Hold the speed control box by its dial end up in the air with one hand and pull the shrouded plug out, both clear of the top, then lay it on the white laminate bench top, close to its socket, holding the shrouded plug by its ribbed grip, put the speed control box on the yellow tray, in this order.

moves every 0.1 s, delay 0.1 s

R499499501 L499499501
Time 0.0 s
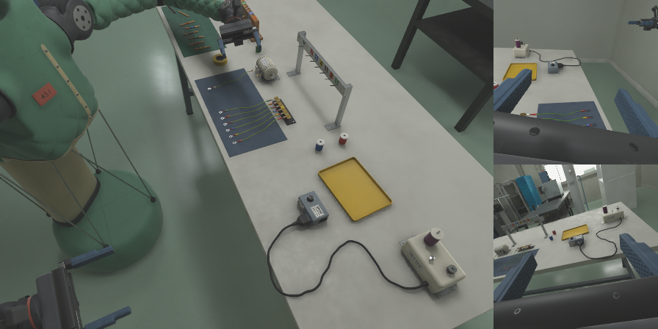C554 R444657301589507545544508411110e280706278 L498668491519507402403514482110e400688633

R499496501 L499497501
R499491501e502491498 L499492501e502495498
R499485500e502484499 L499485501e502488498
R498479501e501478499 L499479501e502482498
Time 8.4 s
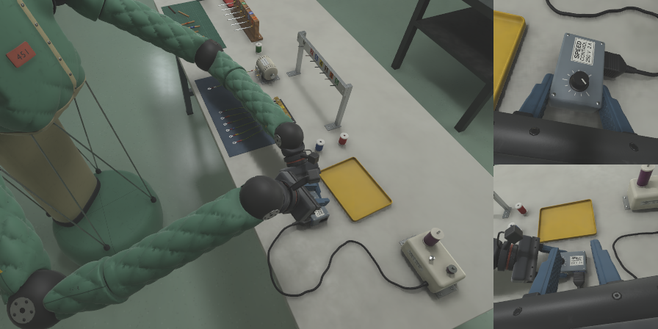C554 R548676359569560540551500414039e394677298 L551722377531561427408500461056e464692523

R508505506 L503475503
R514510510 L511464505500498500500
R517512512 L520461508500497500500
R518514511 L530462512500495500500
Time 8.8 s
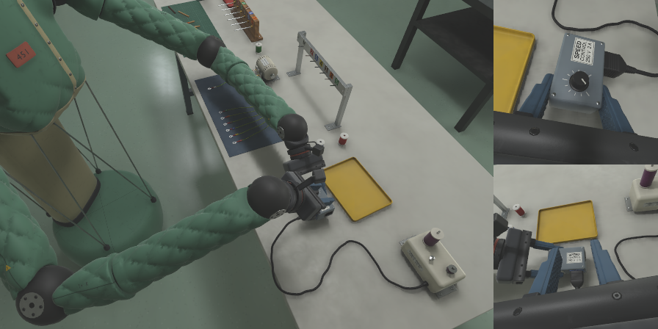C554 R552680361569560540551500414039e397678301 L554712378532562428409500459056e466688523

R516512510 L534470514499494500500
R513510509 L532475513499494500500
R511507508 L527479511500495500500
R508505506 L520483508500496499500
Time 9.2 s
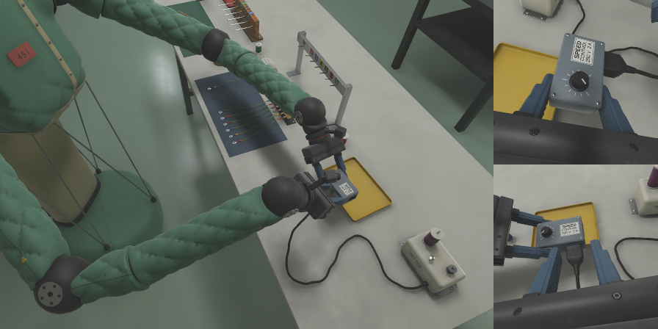C554 R560686365569560540551500414039e403680308 L570700384538562432413500451056e471679522

R505503504 L513489506
L506493504
hold
R499498502
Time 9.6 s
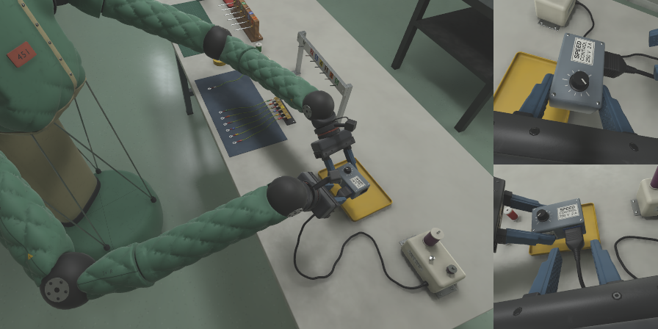C554 R562687366569560540551500414039e404680309 L574697385540562432413500450056e472677521

hold
hold
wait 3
L498498500
hold
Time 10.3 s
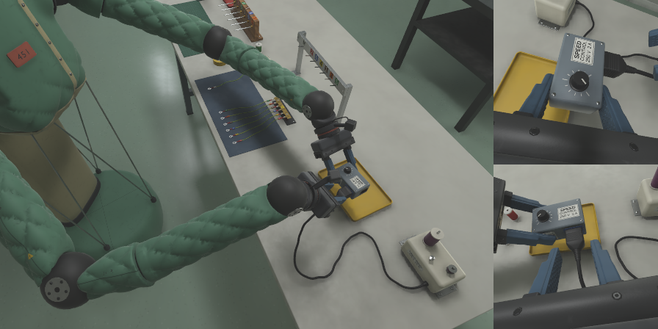C554 R562687366569560540550500414039e405680309 L574697385540562432413500450056e472677521

hold
L499497502499499500500
R502501503
R508507507
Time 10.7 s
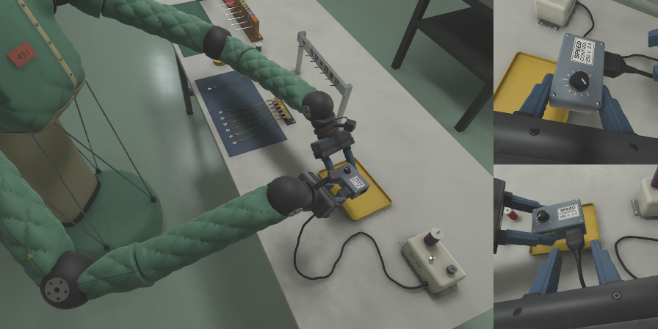C554 R562687366569560540550500414039e404680309 L573697385540562432414500449056e472677521

R513512510500501500500
R515513510
R514512510
R511509508
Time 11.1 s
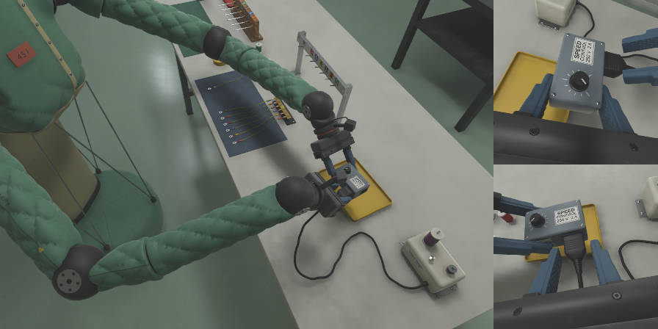C554 R568694370569560540550500413039e409682315 L574697385540562432414500449056e472677521

R506505506
hold
hold
R499497500501500500461 L499498500
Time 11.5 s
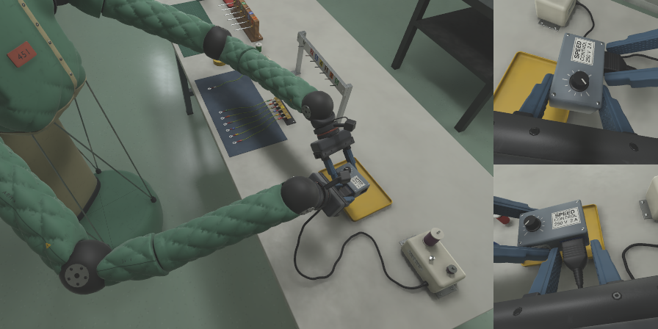C554 R570696372569560540550500413039e411682317 L573697385540562432414500449056e472677521

hold
hold
R499498501
R499498501
L498497501
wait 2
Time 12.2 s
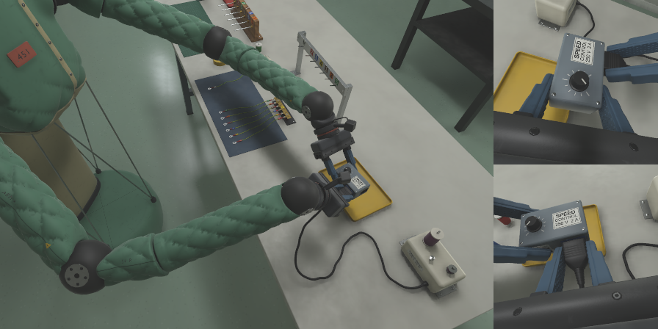C554 R570695372569560540550501413028e411682317 L574697385540562432414500449056e472677521

R496498499 L498497501500499500500
R493498497499500500500 L498497501500498499500
R490499496 L499497502500497499500
R488499495499500501500 L500498504500496499500
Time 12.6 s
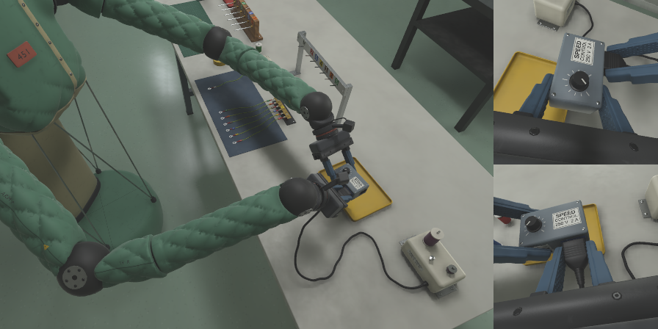C554 R569695371569560540550500413028e410682316 L572697384541562432414501449056e472677521

R487499494 L502498505501494499500
R486499493499500502500 L504498506501493498500
R483499491 L506497507501493498500
R481499489
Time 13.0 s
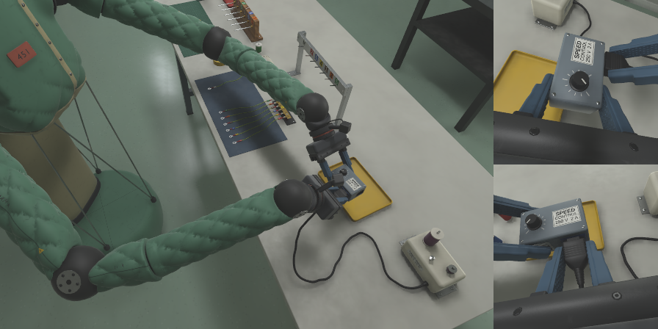C554 R564696369569560540550500413028e406683312 L572697385544562435416502446056e472678522

R483497491
R487498494 L499498501500499500500
R492499498
hold
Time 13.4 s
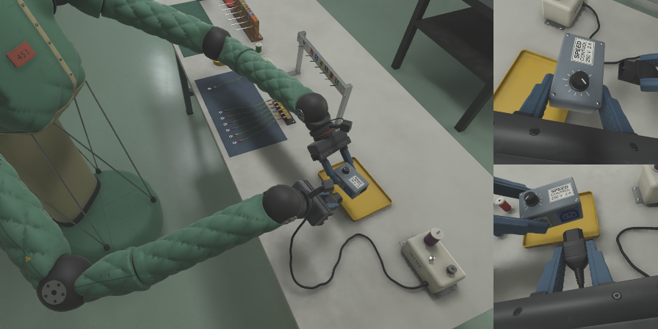C554 R559695365569561540550500413028e401683308 L572697385546562436418502443056e472678522

hold
hold
R501508501
R502520502
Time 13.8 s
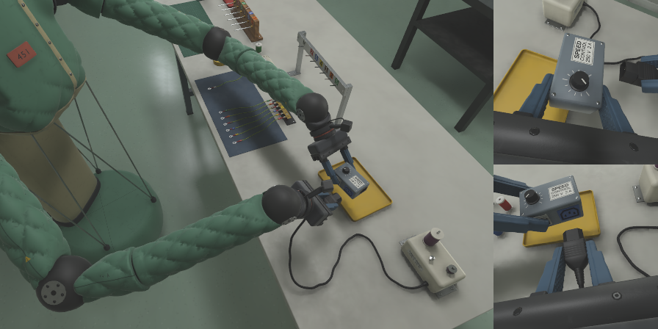C554 R559696365569561540550500413028e401684308 L573697385546562436418502443056e472678521

R504531504 L499498501
R505535505500500499500
R505534504
R503528502e506513518
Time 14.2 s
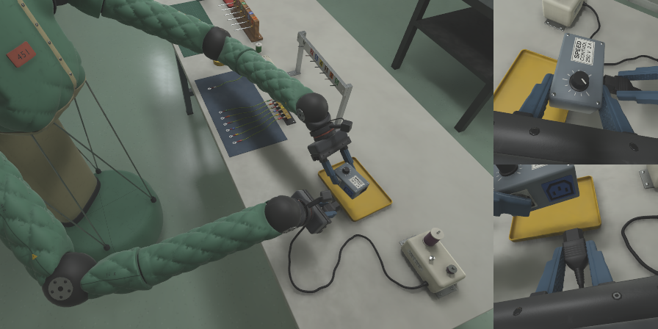C554 R561710366569561540550501413028e401688312 L573697385546562436418502443056e472678521

R501521502
R500517502500500500500
R500514501
R499510501
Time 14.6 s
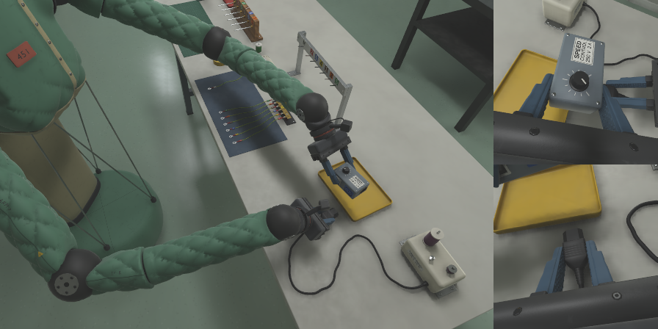C554 R562720367569561540550501413028e401692316 L573697385546562436418502443056e472678521

R499505501
hold
R499498501
hold
R499498501500500500520
hold
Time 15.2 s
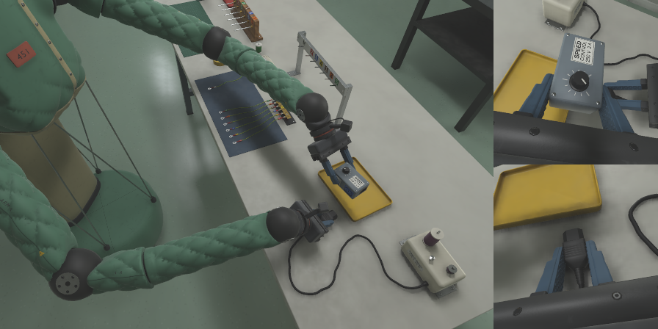C554 R562723367569561540550501413028e400693316 L573697385546562436418502443056e472678521

hold
hold
hold
hold
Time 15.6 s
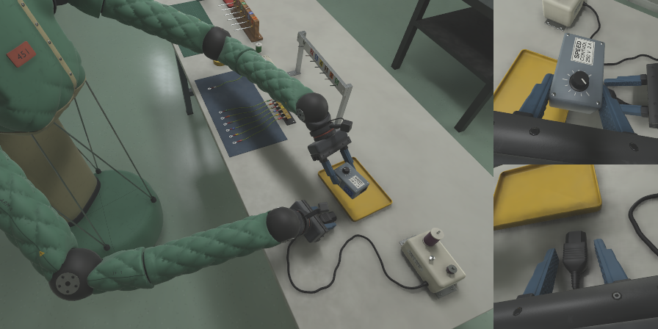C554 R562723367569561540550501413048e400693316 L573697385546562436418502443056e472678521

R498497501 L500499502
R494490499 L507504506499497500500
R490481495 L516510511499495500500
R483472491 L524518515499493501500
R478466488 L528524517499491501500
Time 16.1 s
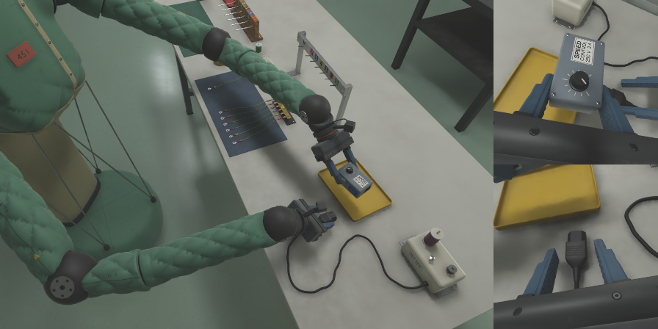C554 R558716364569561540550501413048e397692312 L579702389549562439421501438056e471679520

R473465486 L520530513499493501500
R472468486 L509531508499496500500
R472470486 L503528504
R474472487 L500521502
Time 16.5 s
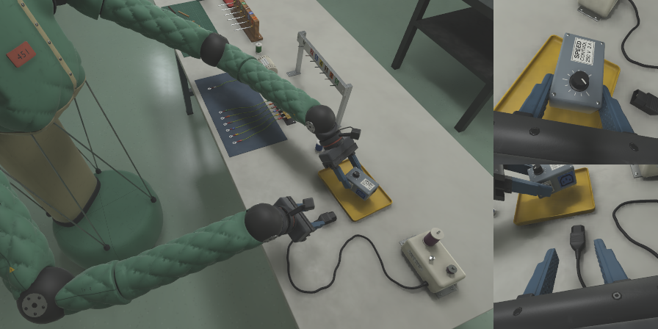C554 R547702358569561540550500413048e388688301 L586715392553562442426500433056e469683518

R479478490 L499515501
R484484492 L498511501
R491490496 L498506501
L499501502
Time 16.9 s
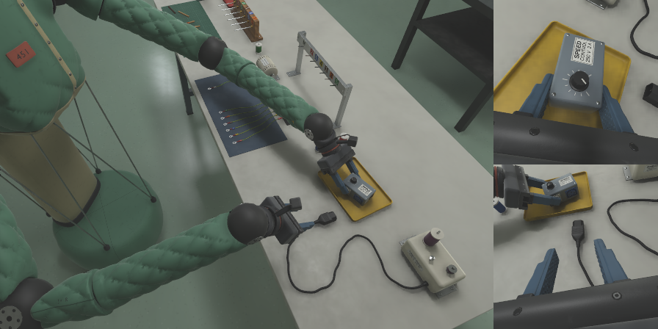C554 R540696354569561540550501413048e383685295 L585721392553562442426500433056e468685517

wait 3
R499498501
hold
L499497502
hold
hold
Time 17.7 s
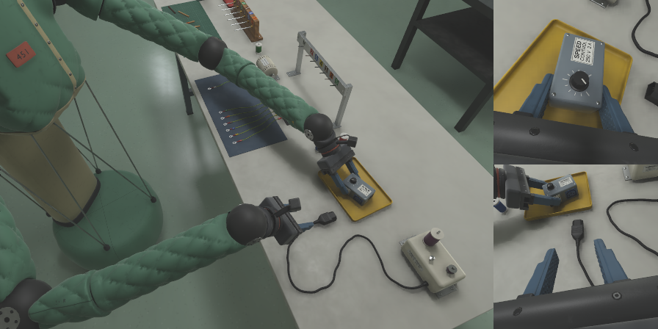C554 R540696354569561540550501413048e383685295 L586721393553562442426500433056e468685517

hold
L499498501500500500516
hold
hold
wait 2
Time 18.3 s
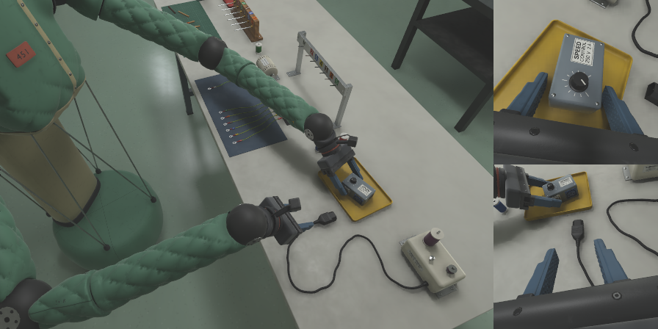C554 R540696354569561540550501413048e383685295 L586721393553562442426500433072e468685517

hold
L497493503
L493483507
L488472513
L483464518
